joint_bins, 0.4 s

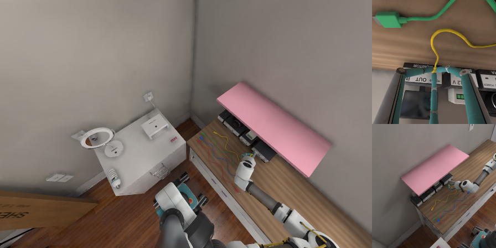R joints 99 40 -125 124 18 -71 46, 664 -106 799, 74 -1 -67, 30 90 31, 10, tips 0 -9 197, 8 8 199, -11 7 200. Torso joints 254. Base. Camera 128 42 1759, 30 36 -88, 76 -65 -1

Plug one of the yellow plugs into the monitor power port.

125 132 133 126 126 136 117 0 128 128 128 128 128 128 128 128 128 128 128 128 128
